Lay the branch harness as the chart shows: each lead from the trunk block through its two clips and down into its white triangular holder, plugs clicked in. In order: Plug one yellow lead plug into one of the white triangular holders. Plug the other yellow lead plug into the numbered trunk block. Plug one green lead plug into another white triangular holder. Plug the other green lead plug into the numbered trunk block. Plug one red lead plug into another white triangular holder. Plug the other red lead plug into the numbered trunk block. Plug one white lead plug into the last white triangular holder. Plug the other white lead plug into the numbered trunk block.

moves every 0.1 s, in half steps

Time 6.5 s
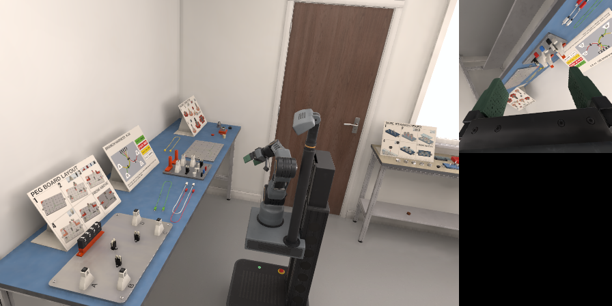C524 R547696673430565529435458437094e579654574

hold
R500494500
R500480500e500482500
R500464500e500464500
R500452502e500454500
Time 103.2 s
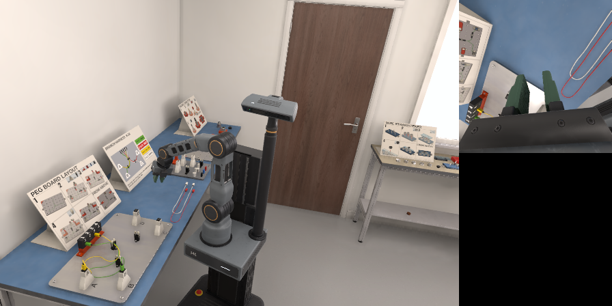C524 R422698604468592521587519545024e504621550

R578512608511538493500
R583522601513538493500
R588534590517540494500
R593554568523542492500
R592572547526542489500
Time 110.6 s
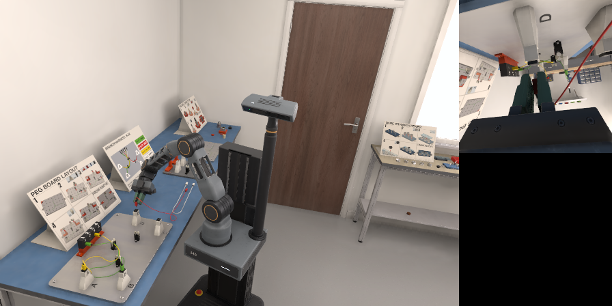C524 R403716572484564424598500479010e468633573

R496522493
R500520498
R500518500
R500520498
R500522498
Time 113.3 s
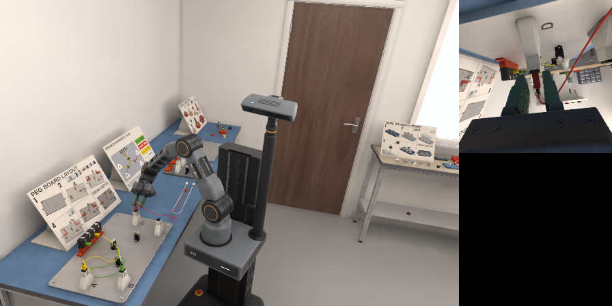C524 R403719573484564424598499479024e466634574

R513434538511502503500
R522438548524504504500
R533454558543508508500
R540470564558510510500
R544480570567512512500
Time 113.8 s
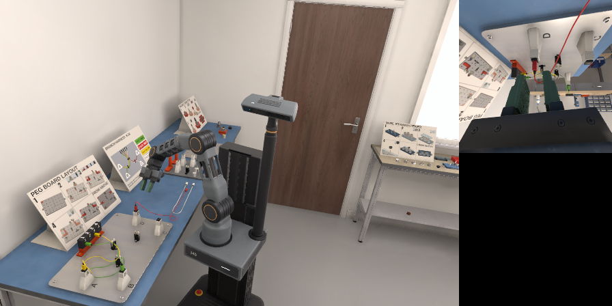C524 R411704588475584452596514475024e481626567

R545484573571512513500
R548486577571512513500
R551486582569512514500
R556492593564510511500
R562498600559510506500
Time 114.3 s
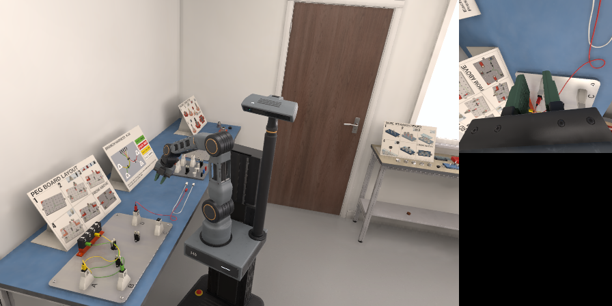C524 R425701610463592511590539482024e500621553

R565508604545508497500
R565516604529506491500
R565526604511502485500
R564536602495500479500
R564542600485500473500
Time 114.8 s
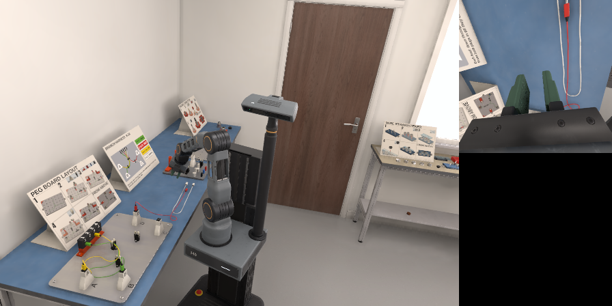C524 R441705634472593526593532485024e497621559

R561550596481500472500
R553568580476500471500
R542584562476500469500
R524584537481500474500
R510570516487500482500
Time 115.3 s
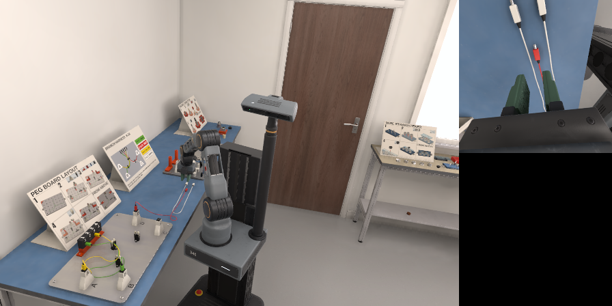C524 R453725653498600506598503481024e487630584

R502540501493500489500
hold
R498502500500500500500
R500500500
hold
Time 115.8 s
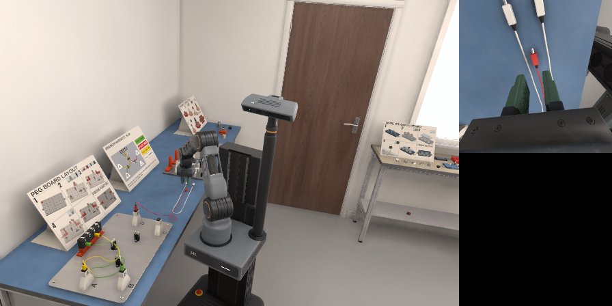C524 R453728653501600503598500481024e485633588

hold
hold
R500528502500496500500
R501552504500494500500
R501556504500494500500
R500546502500496500500
